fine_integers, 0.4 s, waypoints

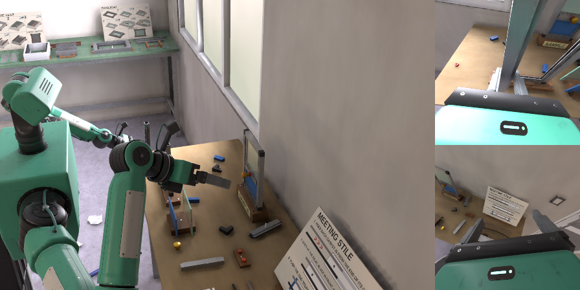R 472 -367 635, 83 17 -54, 41 -84 36, 110. L 421 606 169, 88 2 -47, -1 -100 -6, 27. Base. Camera 259 -1249 1253, 22 84 -50, 97 -26 -1
47218,-36708,63517,25200,8447,14506,11000,42061,60555,16879,-26528,512,-15967,2710,0,0,0

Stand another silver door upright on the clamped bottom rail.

47153,-36710,63535,25190,8434,14520,11000,42575,60772,17136,-26601,-41,-16544,1738,-3,2,-1
